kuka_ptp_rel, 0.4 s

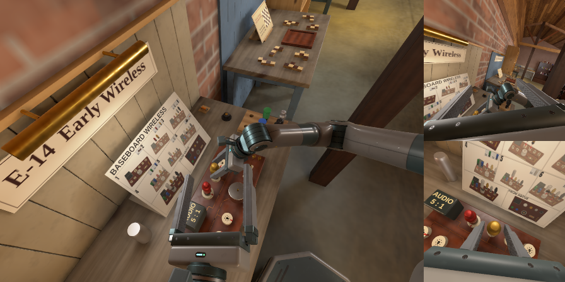R joints 43 29 -48 109 -140 83 23, 664 -97 107, 45 28 -85, 54 -84 0, 55. L joints 47 49 -47 142 39 -36 -121, 534 35 416, 54 -84 -7, -76 -51 40, 128. Torso joints 829. Base. Camera 405 170 800, 41 -43 -81, -78 -62 -7

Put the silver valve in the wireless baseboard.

R: PTP_REL {A1 4.25, A2 2.74, A3 2.92, A4 6.66, A5 4.09, A6 14.47, A7 13.22}
L: PTP_REL {A1 -0.08, A2 -0.03, A3 -0.06, A4 -0.10, A5 -0.04, A6 0.10, A7 -0.09}
